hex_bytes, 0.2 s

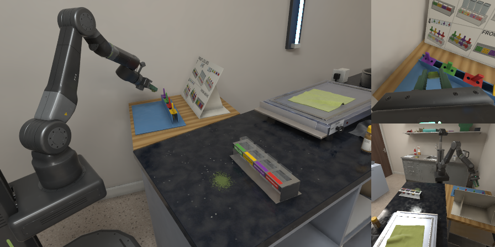R -228 422 1334, 52 64 56, 74 -1 -67, 29. Base. Camera 1366, -4 45 89, 100 8 0

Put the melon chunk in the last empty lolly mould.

7E7A4E795784842823C4F800800800
